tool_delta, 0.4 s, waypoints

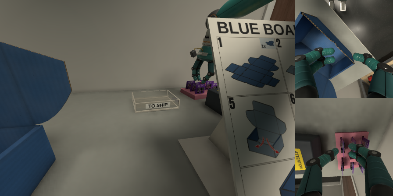R 256 121 546, -3 99 13, -33 -13 94, 24, tips 0 -22 146, 12 19 147, -12 20 147. L -323 71 -13, 0 100 0, -61 0 -79, 40, tips 0 29 130, 12 -28 130, -12 -28 130. Base. Head -51 22. Camera 1068, 0 37 93, 100 0 0

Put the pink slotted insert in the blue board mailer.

R474515482500500499522t500490500i500512500m500512500 L499499501500502499499t500500500i500499500m500500499 B500500500
